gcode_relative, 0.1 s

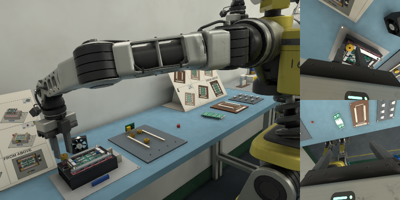R 298 -286 362, 0 0 -100, 0 -100 0, 110. L 450 513 86, -1 0 -100, 24 -97 0, 31. Base. Camera -232 709 428, 73 -62 -28, -66 -75 -7

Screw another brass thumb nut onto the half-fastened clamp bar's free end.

T2 G91 G1 X-3.0 Y-17.5 Z8.7 A0.0 B0.0 C4.5 S31.0
